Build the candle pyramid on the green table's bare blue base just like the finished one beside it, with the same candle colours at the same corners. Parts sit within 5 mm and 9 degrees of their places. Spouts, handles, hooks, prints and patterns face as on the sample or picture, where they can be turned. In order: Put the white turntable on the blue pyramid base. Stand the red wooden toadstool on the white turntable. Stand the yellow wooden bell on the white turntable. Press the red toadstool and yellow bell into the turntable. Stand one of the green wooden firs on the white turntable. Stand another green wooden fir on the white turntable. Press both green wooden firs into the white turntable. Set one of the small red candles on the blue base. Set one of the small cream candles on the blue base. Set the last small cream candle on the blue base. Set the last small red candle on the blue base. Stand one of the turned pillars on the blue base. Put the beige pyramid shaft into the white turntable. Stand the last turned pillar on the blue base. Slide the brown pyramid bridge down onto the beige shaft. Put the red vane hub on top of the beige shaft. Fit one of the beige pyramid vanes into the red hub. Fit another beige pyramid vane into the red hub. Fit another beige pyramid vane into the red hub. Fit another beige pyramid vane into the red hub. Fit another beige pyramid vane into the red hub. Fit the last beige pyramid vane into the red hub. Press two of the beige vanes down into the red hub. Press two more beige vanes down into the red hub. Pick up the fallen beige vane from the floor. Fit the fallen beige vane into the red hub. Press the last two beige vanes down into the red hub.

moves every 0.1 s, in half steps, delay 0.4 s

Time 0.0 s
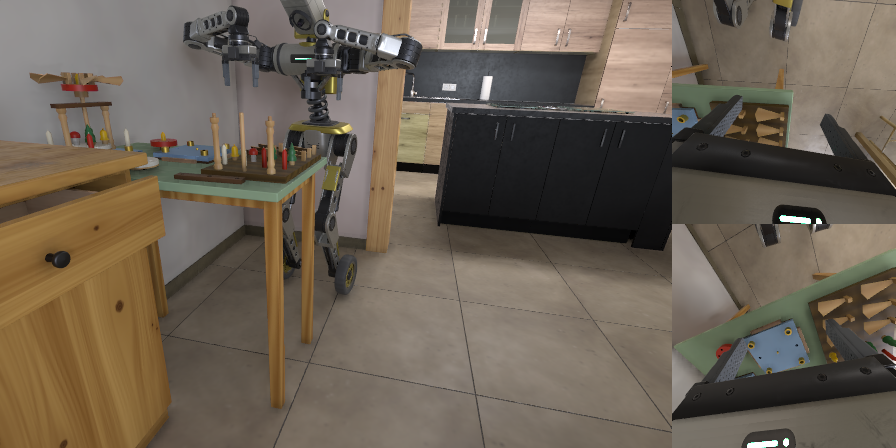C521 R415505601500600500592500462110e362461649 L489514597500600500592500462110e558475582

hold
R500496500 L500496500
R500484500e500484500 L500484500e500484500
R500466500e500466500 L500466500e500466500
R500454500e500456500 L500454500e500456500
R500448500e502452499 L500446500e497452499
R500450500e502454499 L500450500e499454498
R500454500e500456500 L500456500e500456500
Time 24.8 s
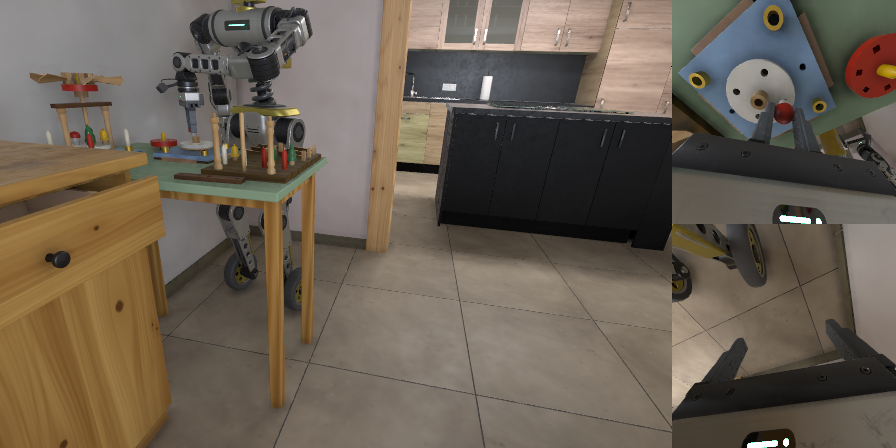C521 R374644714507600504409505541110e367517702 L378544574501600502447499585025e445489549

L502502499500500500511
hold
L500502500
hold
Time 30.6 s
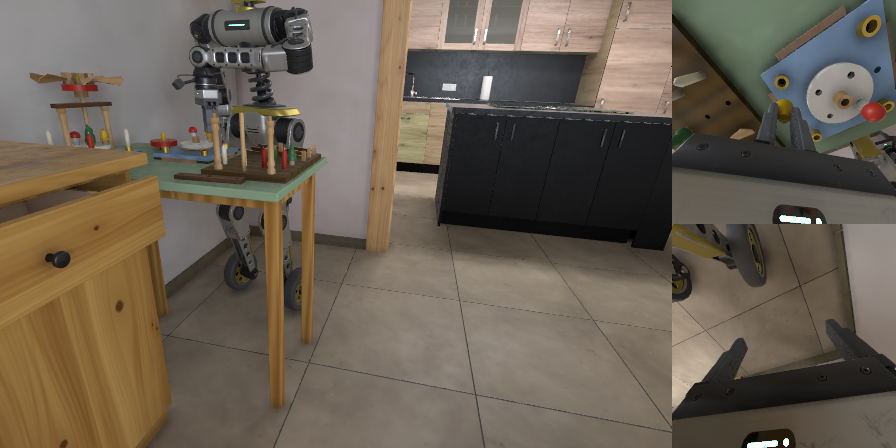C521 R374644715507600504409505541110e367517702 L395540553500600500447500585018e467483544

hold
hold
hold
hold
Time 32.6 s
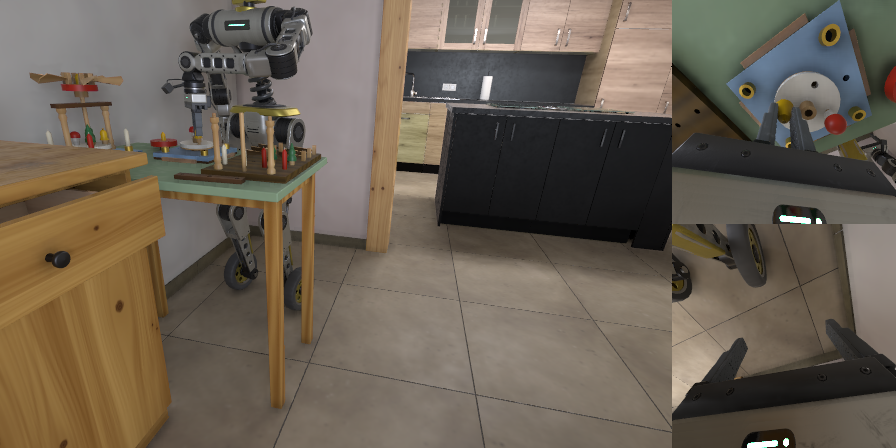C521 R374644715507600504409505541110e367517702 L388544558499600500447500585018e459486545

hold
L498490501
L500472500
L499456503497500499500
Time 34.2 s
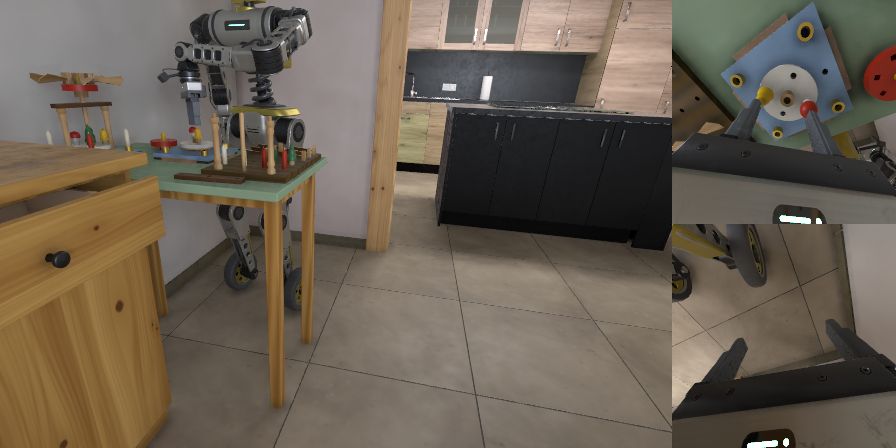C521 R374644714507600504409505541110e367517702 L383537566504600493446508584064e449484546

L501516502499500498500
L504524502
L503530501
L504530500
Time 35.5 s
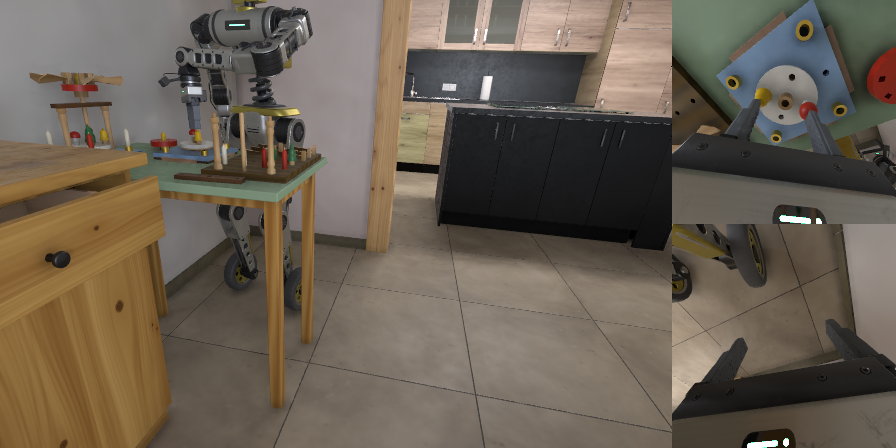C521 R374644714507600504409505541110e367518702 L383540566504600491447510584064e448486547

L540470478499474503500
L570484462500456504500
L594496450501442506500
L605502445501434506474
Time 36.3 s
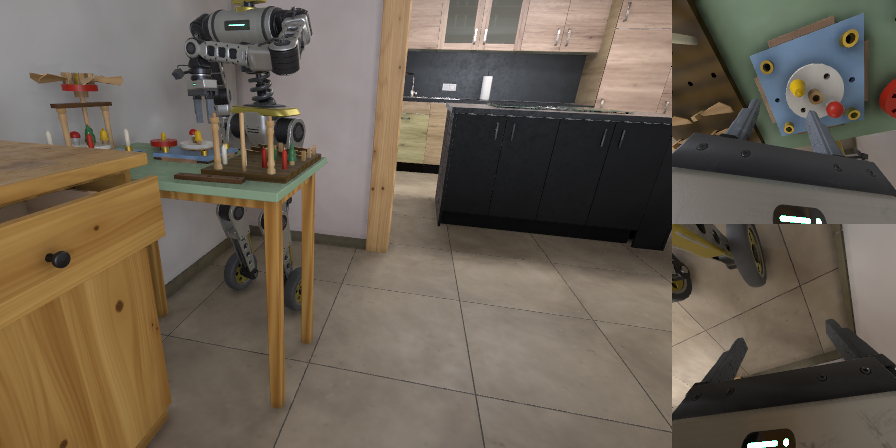C521 R374644715507600504409505541110e367517702 L400534557504600494419506559058e472484544

L607510442502432503500
L607510442502432503500
L600512446503436501500
L590514452503442501500
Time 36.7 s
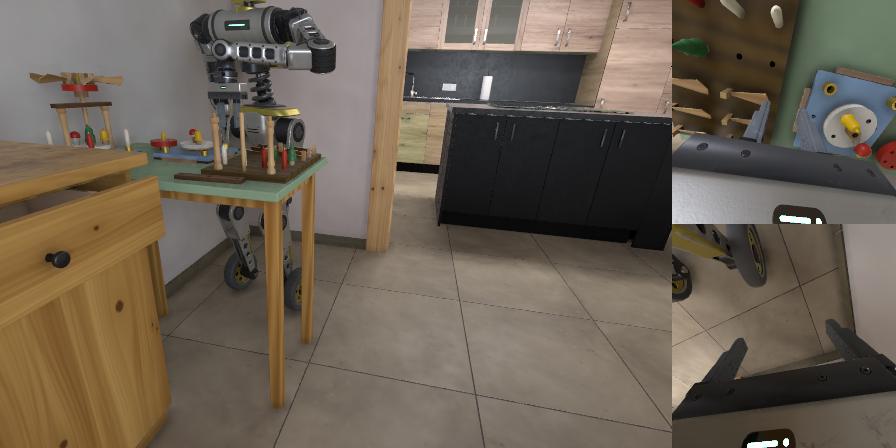C521 R374644715507600504409505541110e367517702 L424536544502600496401502511038e497479550

L567514464501458502500
L545512477500474500500
L522508489500486500500
hold
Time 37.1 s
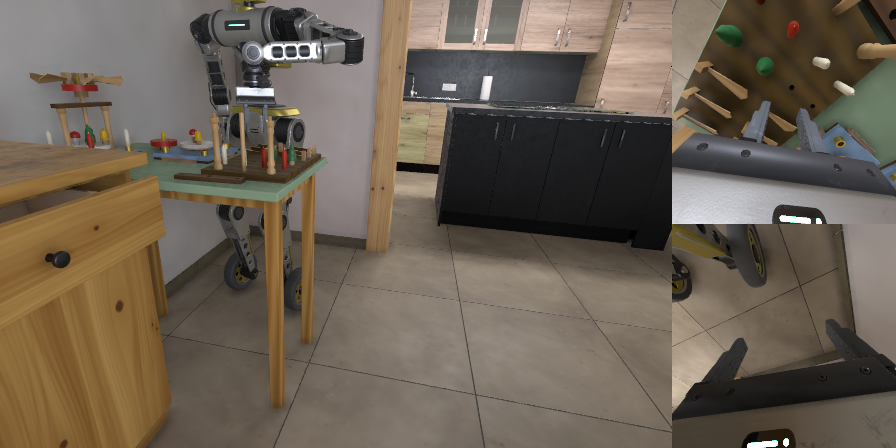C521 R374644715507600504409505541110e367517702 L446538532501600499407501462038e513472559

hold
hold
hold
hold
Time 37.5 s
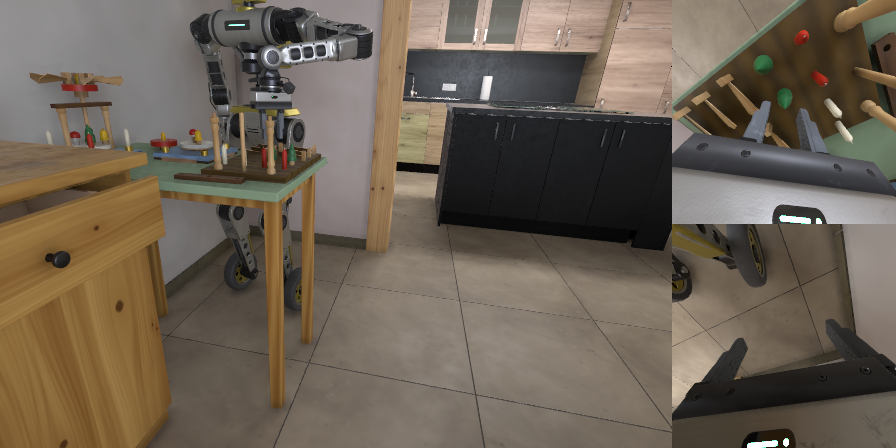C521 R374644714507600504409505541110e367517702 L454540527500600500416500446038e516470561

L497500499
hold
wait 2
L498526501
L498550501e492510495
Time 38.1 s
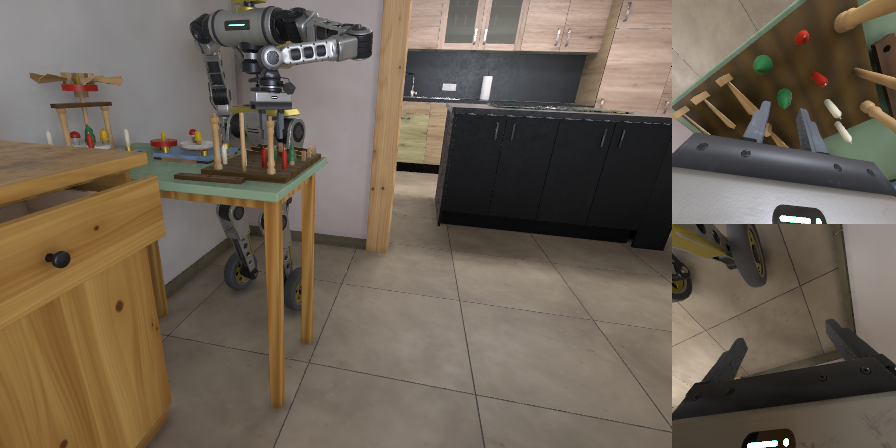C521 R374644714507600504409505541110e367517702 L454540527500600500416500446038e516471561

L501554502
L500542500
L500526500
hold
L500500500
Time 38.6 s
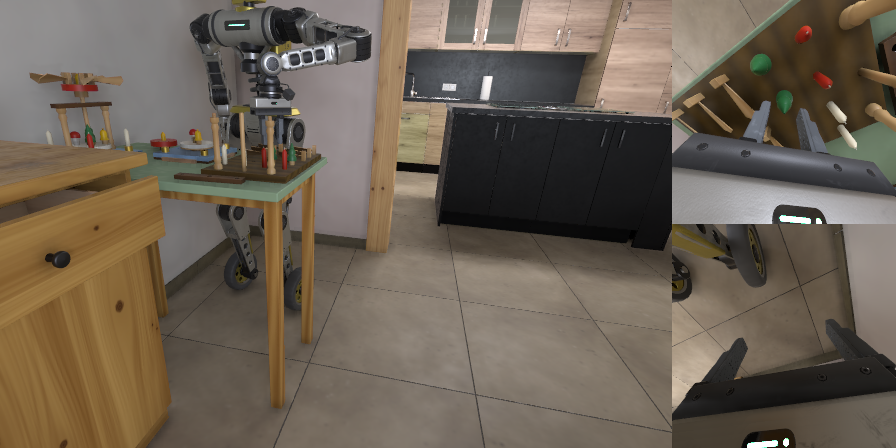C521 R374644714507600504409505541110e367517703 L454547528500600500416500446038e515473560

L499500503500500500462
L500500500
hold
hold
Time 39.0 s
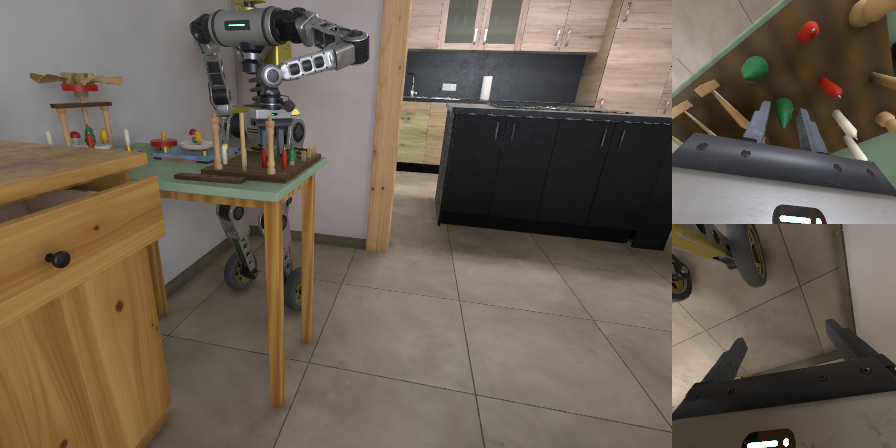C521 R374644714507600504409505541110e367517703 L454552527500600500416500446038e514474560

hold
hold
L500480500
L495462503
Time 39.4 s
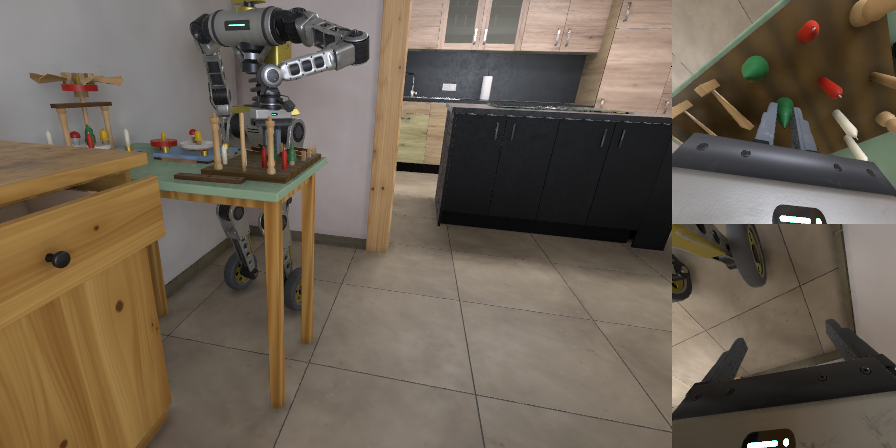C521 R374644715507600504409505541110e367517703 L454552528500600500416500446020e514474560

L472458512
L445460522
L421458532
L406458538
L399458543
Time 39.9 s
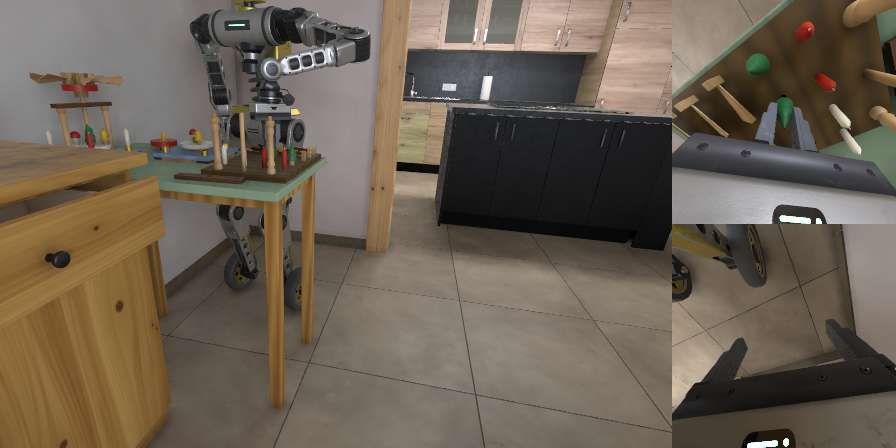C521 R374644715507600504409505541110e367517703 L451545529500600500416500446020e514473559

L398460544
L397460542
L397462542
L396464545e397510469
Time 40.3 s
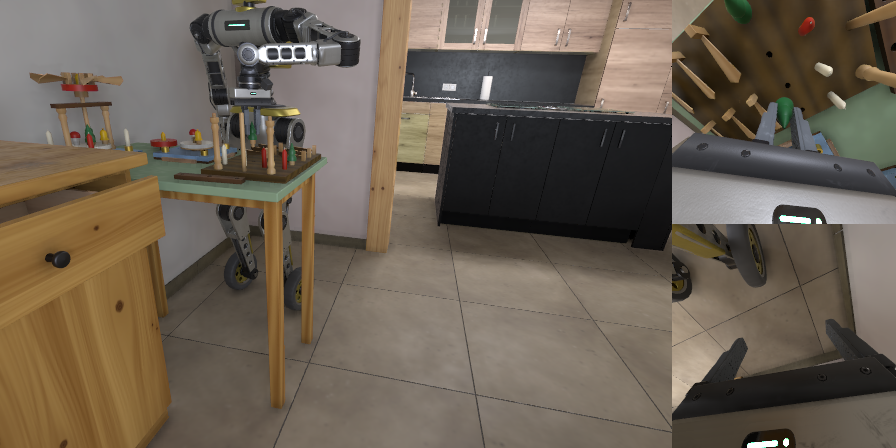C521 R374644714507600504409505541110e367517703 L432536537501600500416500446020e502478552

L396468545500502500500
L395476543e388496482
L393486544e389484488
L395504543e392490500
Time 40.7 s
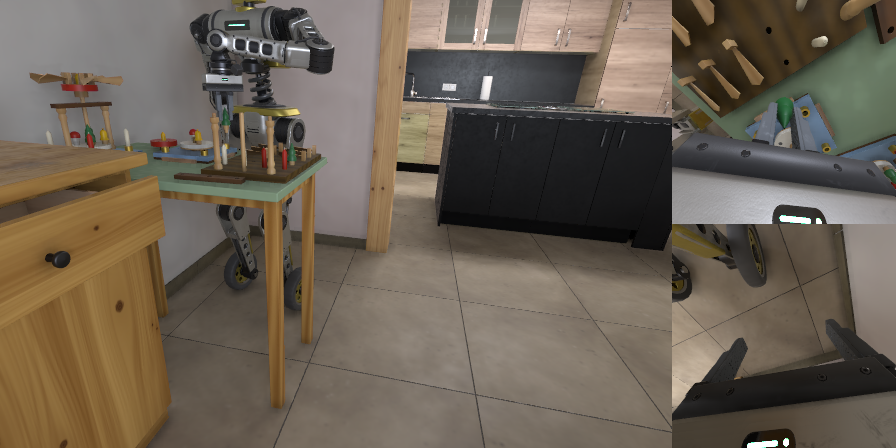C521 R374644714507600504409505541110e367517703 L410528547501600500416500446020e481482545

L403524540
L425552531
L450570521
L476564510498500501500
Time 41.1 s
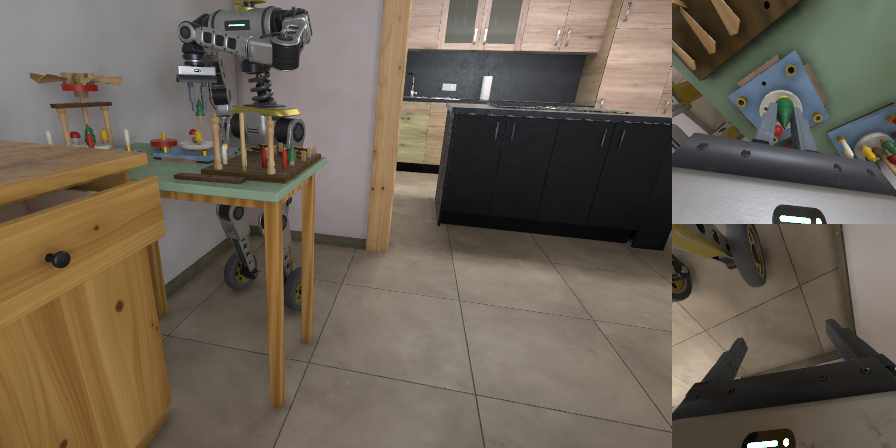C521 R374644715507600504409505541110e367517702 L387525556501600500415501447020e456480543

L492546502
L500524500
hold
hold
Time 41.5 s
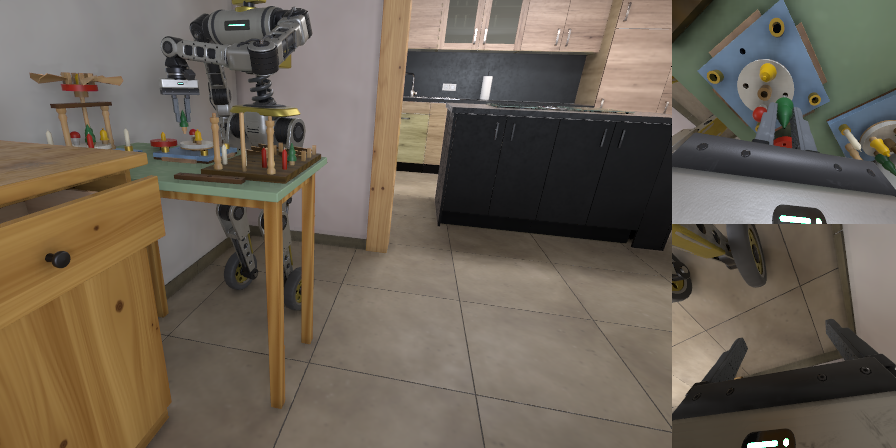C521 R374644714507600504409505541110e367517703 L375537562501600499415501447020e445486548

hold
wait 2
L502498499
hold
hold
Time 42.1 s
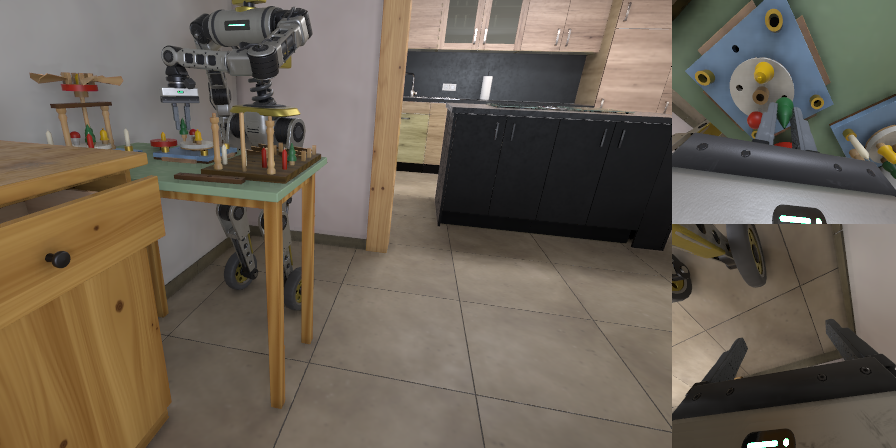C521 R374644715507600504409505541110e367517703 L375540562501600499415500447020e445487548

hold
L500504500501500502500
L499508498
L499510498
L500510500
L501508502
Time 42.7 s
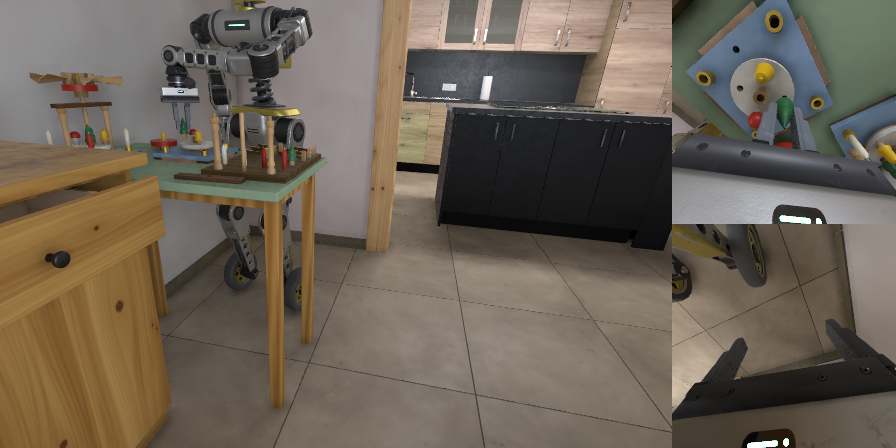C521 R374644714507600504409505541110e367517703 L375540562500600499415500447020e446487548

L500506500
L500504500
hold
hold
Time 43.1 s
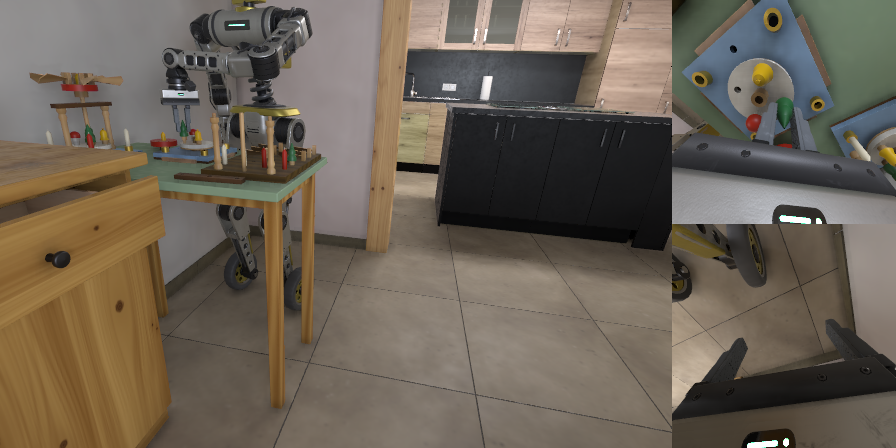C521 R374644714507600504409505541110e367517703 L375542561500600500415500447020e446488549

L500502500500500500511
hold
hold
hold
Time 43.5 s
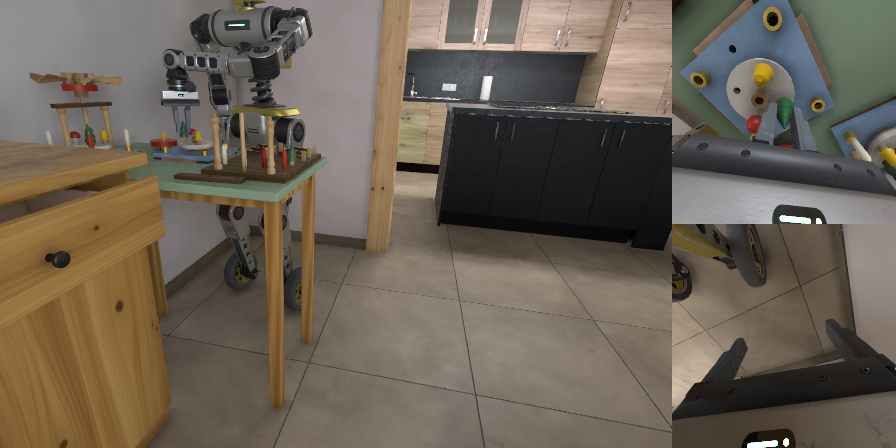C521 R374644714507600504409505541110e367517702 L375543561500600499415500447020e446488549

L500486500
L500462500
L508442498500504500500
L519436493503508501500
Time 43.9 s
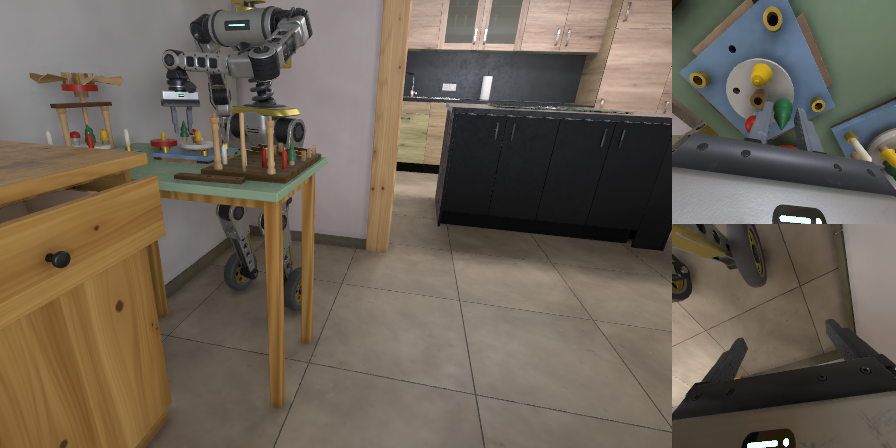C521 R374644714507600504409505541110e367517702 L375543561500600499415500447031e446488549

L543448483504520502500
L579470468504538502500
L606492459505552501500
L614504456508556502500
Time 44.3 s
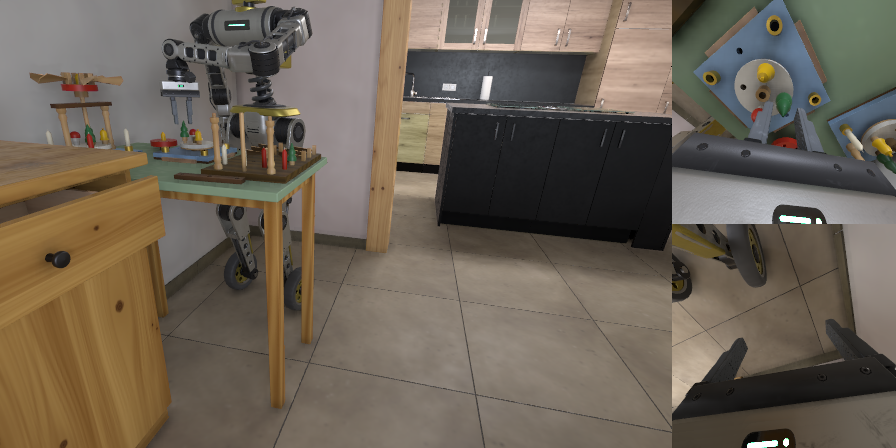C521 R374644714507600504409505541110e367517703 L377532561500600500414500449031e447484546

L615512458510556501507
L617514457509556499500
L618514456506556499500
L618516456506558499500
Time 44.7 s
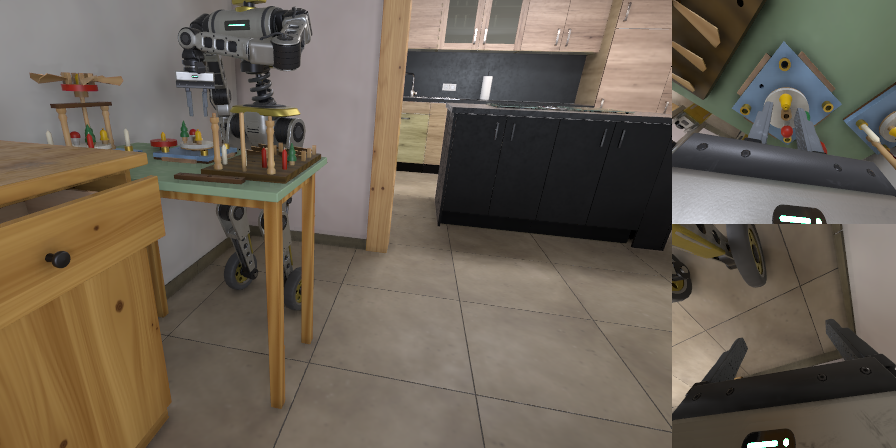C521 R374644714507600504409505541110e367517703 L397529552498600505402499481031e470480542

L618516456508558498500
L618516456507556496500
L617516454507558496500
L617518454507558496500
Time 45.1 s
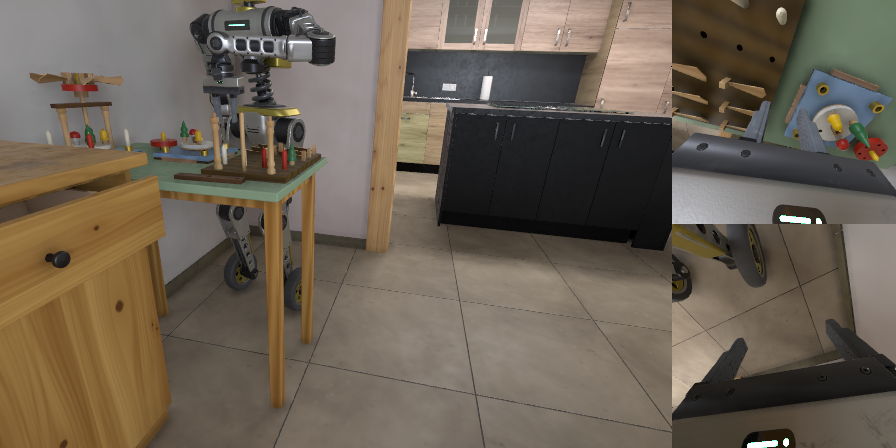C521 R374644714507600504409505541110e367517703 L423532543502599510403499523038e493475546

L614518456506556494500
L609518459504552495500
L589518465504542495500
L562518474502530496500
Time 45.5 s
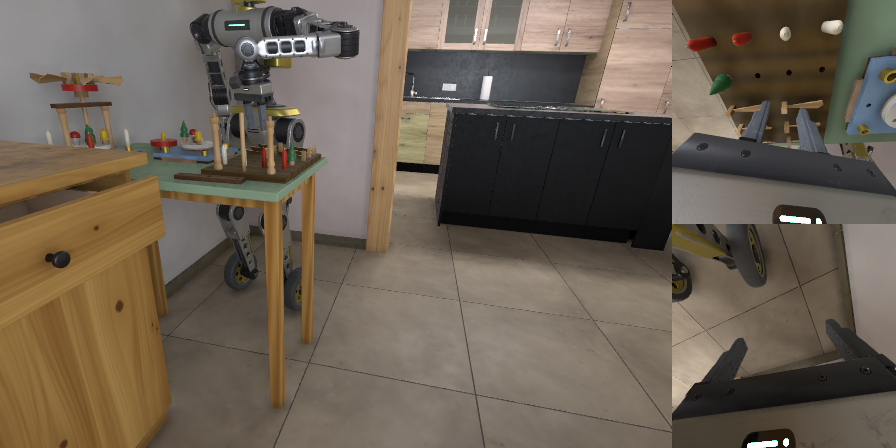C521 R374644714507600504409505541110e367517703 L452536531511599513424499565038e509470554

L534514486501518497500
L513506494
hold
hold
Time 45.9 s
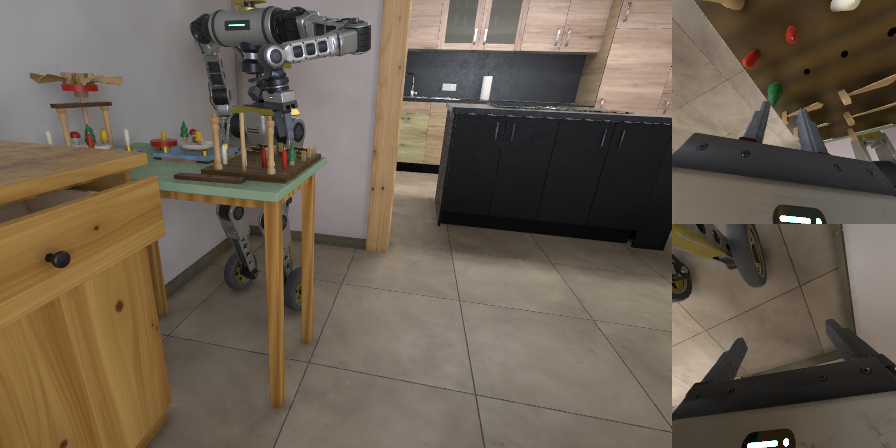C521 R374644714507600504409505541110e367517703 L468539525517598512444499583038e515467559

hold
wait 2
L498500501
hold
hold
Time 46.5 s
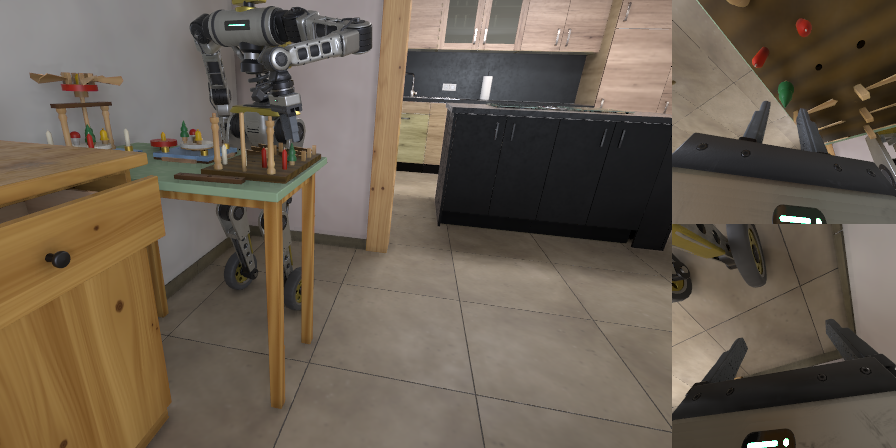C521 R374644714507600504409505541110e367517703 L469540524518598512446500584038e516467559

hold
L500524500
L500548500
L501554502
L500542500
L500524500
L500508500
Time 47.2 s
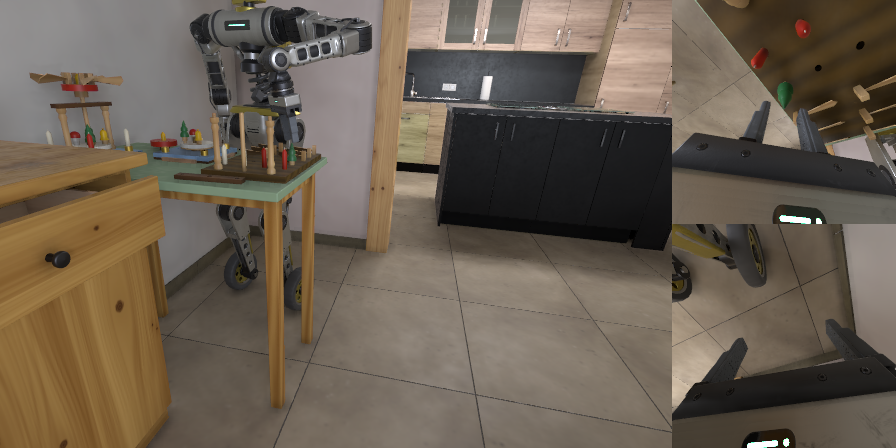C521 R374644715507600504409505541110e367517703 L469544524518598512446500584038e514468558

hold
L500500500500500500462
hold
hold
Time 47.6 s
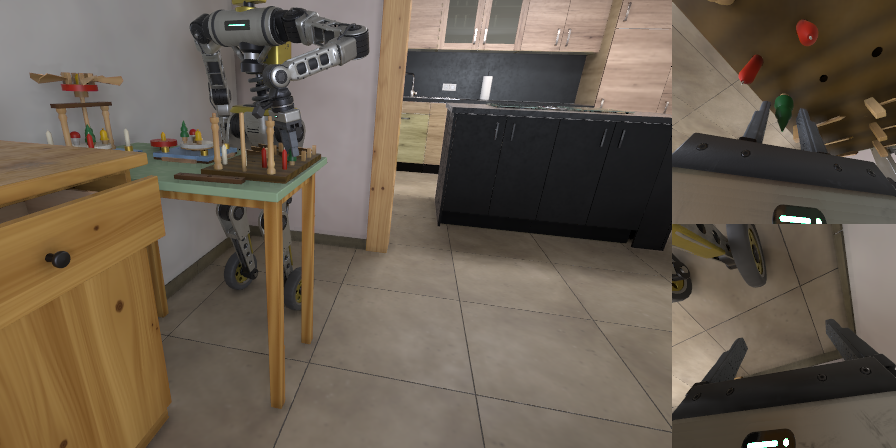C521 R374644714507600504409505541110e367517703 L469551524518598512446500584038e513471558

hold
hold
hold
L500476500
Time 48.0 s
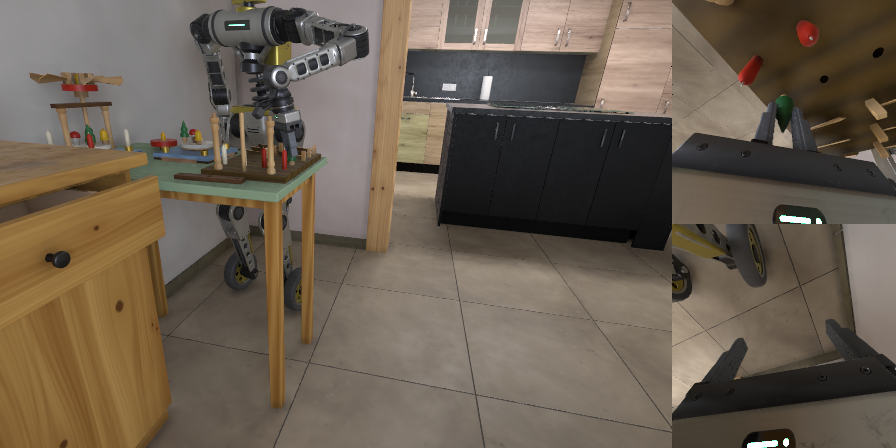C521 R374644714507600504409505541110e367517703 L469551524517598512446500584020e513471558

L498454501
L493448504498504501500e508478502
L483454510500512500500e503480498
L457466526500526500500
L427480542500542500500
L410490552502552499500
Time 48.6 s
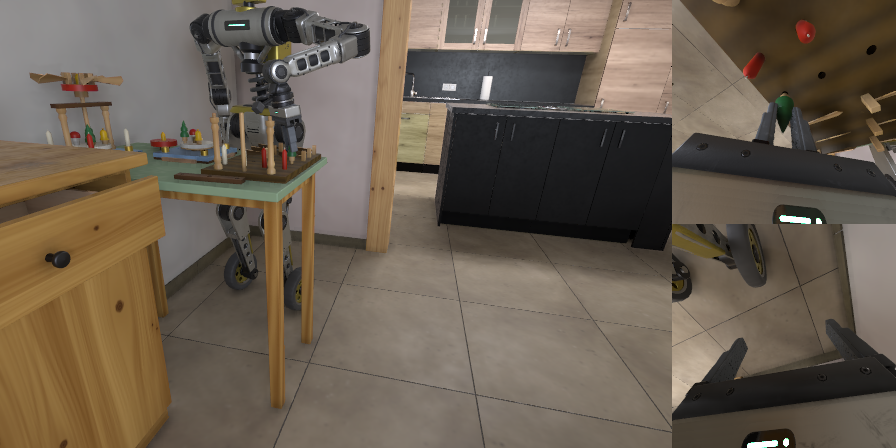C521 R374644715507600504409505541110e367517702 L469545524517598511447500585020e515468558

L402494558502556499500
L400494559500558500500
L398494560500558500500
L398496560500558500500
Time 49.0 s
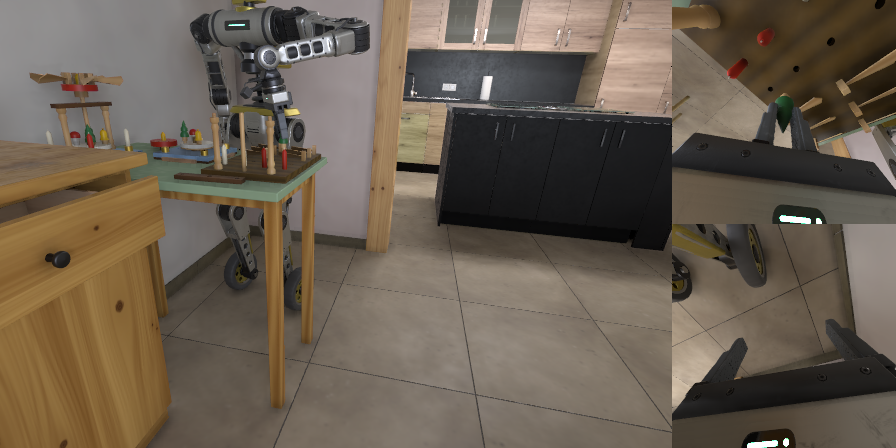C521 R374644714507600504409505541110e367517702 L457539531520598506468500595020e510469554

L398498560500558500500
L397498558500558500500e398518471
L397498558503558501500
L397500558503558501500
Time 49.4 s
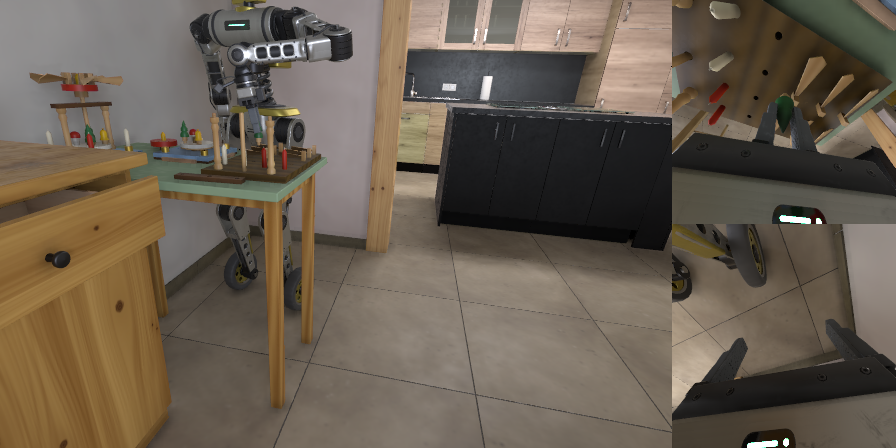C521 R374644714507600504409505541110e367517702 L436537545521598497512500599020e493476547

L398502560500558500500
L405502556500554500500
L415506549501548502500
L439512535501534502500
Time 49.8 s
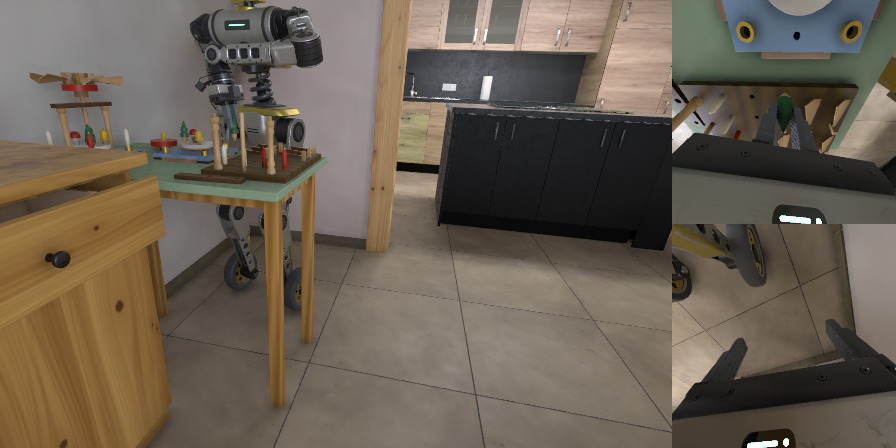C521 R374644715507600504409505541110e367517702 L413537558518598489553499585020e469480542

L464516522501520502500
L485510509501508502500
hold
L500500500
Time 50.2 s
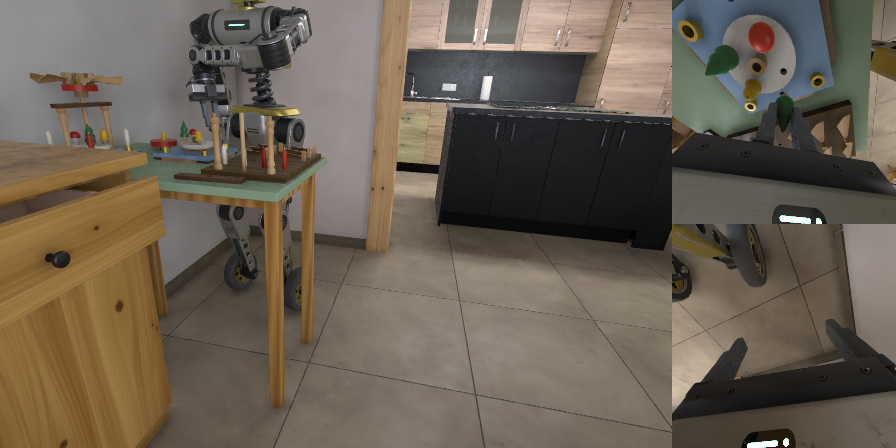C521 R374644714507600504409505541110e367517702 L394538569513598483581499558020e449481545

hold
hold
L500504500499500498500
L502508499
L502510499
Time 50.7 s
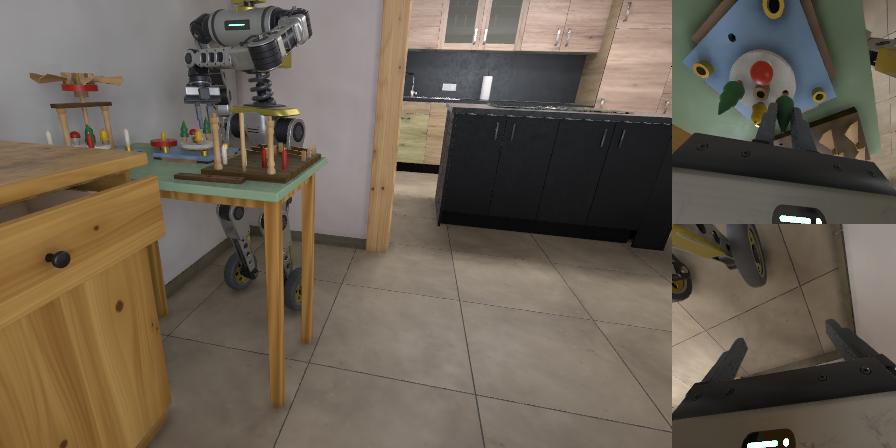C521 R374644714507600504409505541110e367517702 L391540571511598483585499553020e447482545

L502510499
L500508500
L500506500
hold
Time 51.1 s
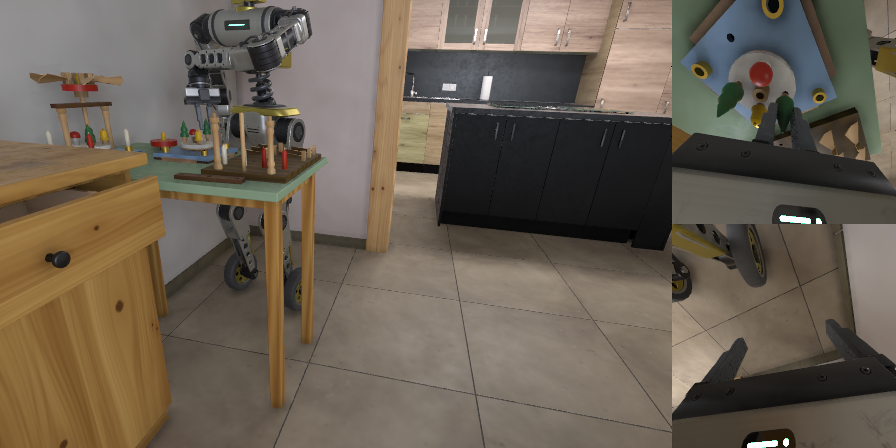C521 R374644714507600504409505541110e367517702 L391541571512598483585499553020e447482546

hold
L500502500
hold
L500502500500500500511
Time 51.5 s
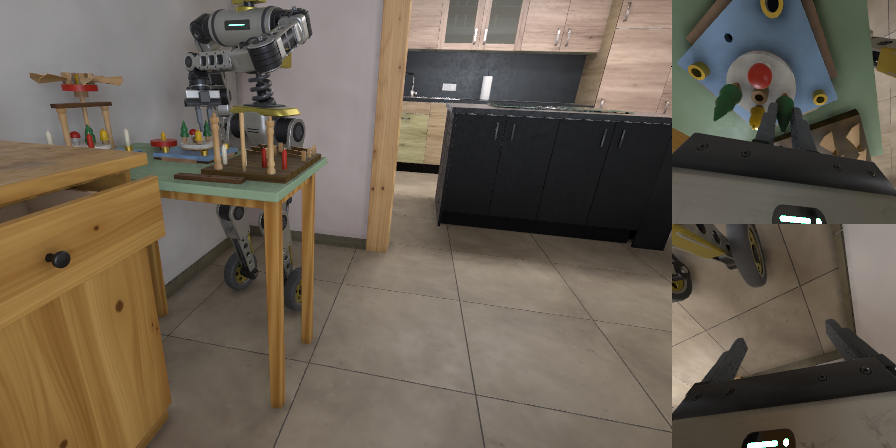C521 R374644715507600504409505541110e367517702 L391542571512598482585499553020e447483546

hold
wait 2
L500496500
L500478500
L499458498
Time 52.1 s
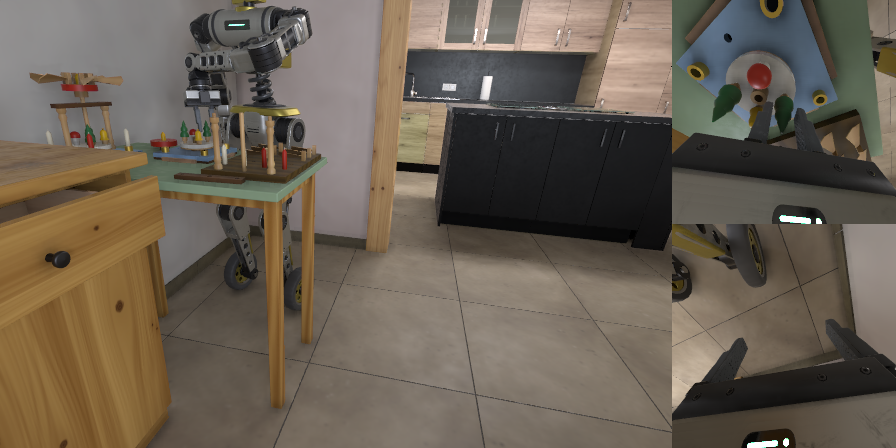C521 R374644714507600504409505541110e367518702 L391543571512598482585499553031e447483546

L497444499501500502500e493456485
L493442497504500502531e496446482
L477460486513500511500e513472487
L463484478522502517500
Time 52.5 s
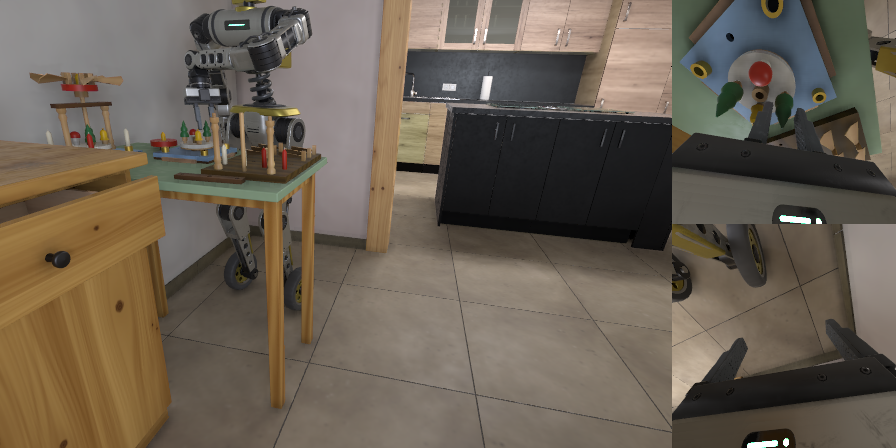C521 R374644714507600504409505541110e367517702 L391538571512598482585499553031e447481545

L468506478522502517500
L476516484516502511500
L488512491508500505500
hold
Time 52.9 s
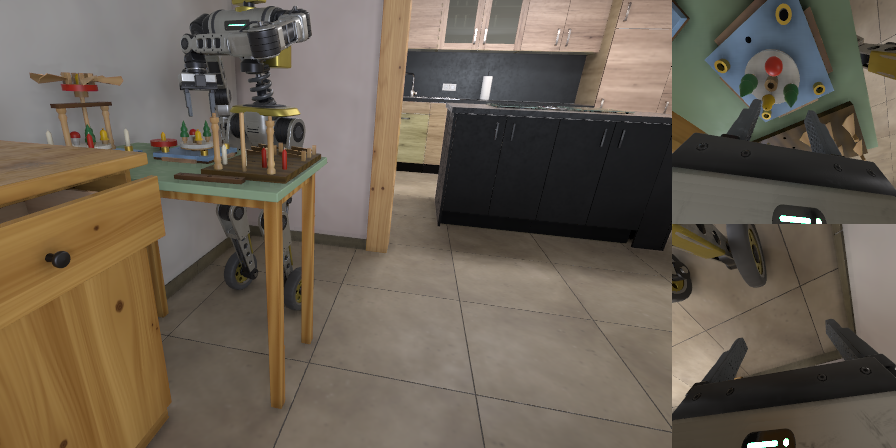C521 R374644714507600504409505541110e367517702 L386529568505600492585500553062e449474542

hold
hold
hold
hold
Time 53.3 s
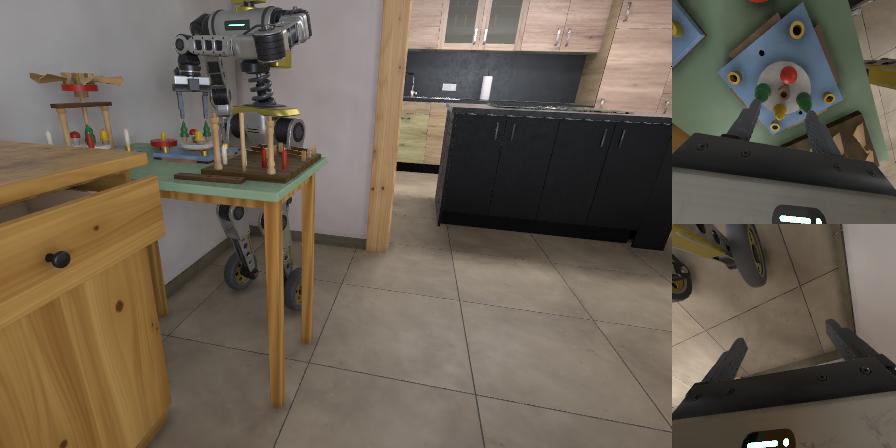C521 R374644715507600504409505541110e367517702 L383532566500600499585501553062e451476542

L501500502
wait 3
L500506500
L500510500
L500514500501498502500
L500516500
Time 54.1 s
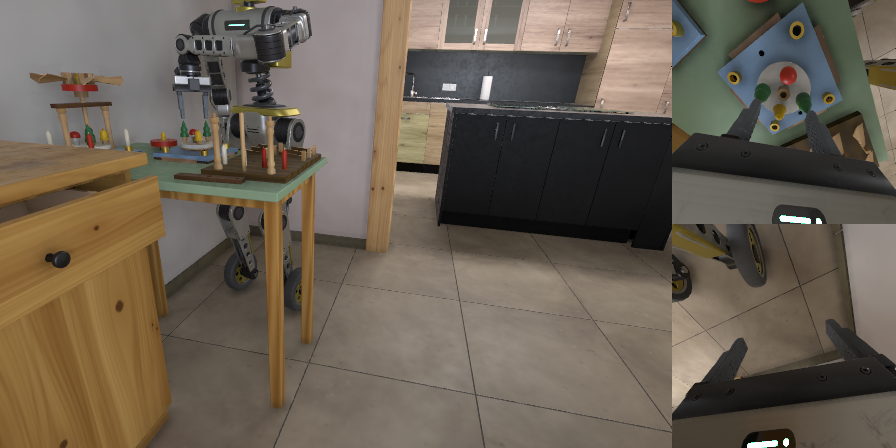C521 R374644714507600504409505541110e367517702 L383532567500600499585501553062e451476542

L503524501501500497500
L504530500
L504530500
L505530501502498499500
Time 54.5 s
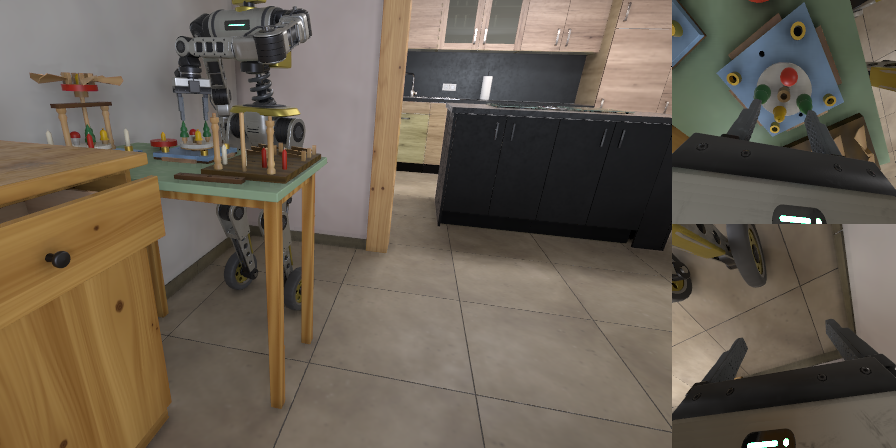C521 R374644715507600504409505541110e367517702 L383533566499600499585502553062e452477542

L504532500
hold
hold
L504516500
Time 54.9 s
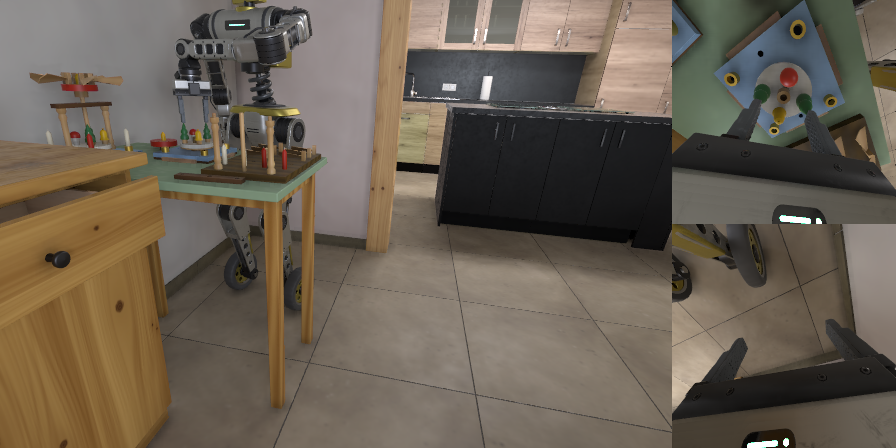C521 R374644715507600504409505541110e367517702 L383535566500600500585500553062e451478543

L503500498
L505484497
L510472494500502500500
L529476478500506500500
L551490457500508500500
